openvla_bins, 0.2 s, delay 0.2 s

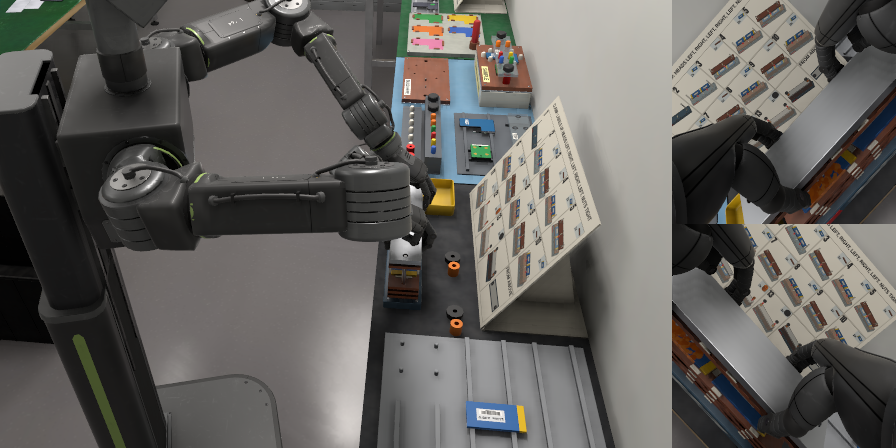R 132 38 1213, 1 78 63, 100 -3 2, 52, tips 13 7 105, 19 73 105, 5 71 105, -9 35 47, -18 35 43. L 147 -46 1314, 1 78 63, -96 -16 21, 52, tips 14 -7 105, 20 -73 105, 5 -71 105, -8 -35 48, -18 -35 44. Base. Camera 899, -1 -78 -63

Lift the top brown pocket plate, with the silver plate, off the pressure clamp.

128 125 126 128 128 128 119 128 128 128 128 128 128 128 128 128 128 128 128 128 128 128 128 125 126 128 128 128 119 128 128 128 128 128 128 128 128 128 128 128 128 128 128 128 128 128 128
